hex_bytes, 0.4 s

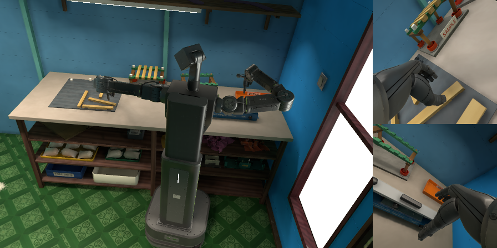R 473 908 1676, 0 100 0, 20 0 98, 81, tips 13 -10 103, 18 89 104, 3 90 105, -11 90 102, -24 88 86. L -468 1117 1781, 1 100 0, -32 0 -95, 44, tips 13 -11 104, 17 -67 105, 3 -68 105, -10 -68 102, -23 -70 91. Base. Camera 1184, 5 59 80, 100 -8 0

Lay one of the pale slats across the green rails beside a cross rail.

8008008008008008000008008008008008008008008008008008008008008008007558798BB800800800755800800800800800800800800800800800800800800800800800800
